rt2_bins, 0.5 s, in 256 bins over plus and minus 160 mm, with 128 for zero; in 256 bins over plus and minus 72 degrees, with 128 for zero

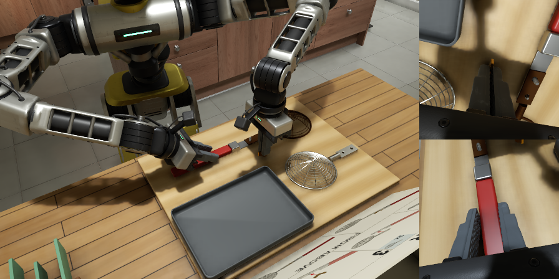R 408 99 892, -15 75 -64, 98 21 1, 23. L 444 228 900, -1 0 -100, -97 -22 1, 2. Base. Camera 952 -34 1468, -71 18 -69, 29 96 -5

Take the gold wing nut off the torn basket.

0 128 128 128 128 128 128 254 128 128 124 128 128 127 194 128 128 128
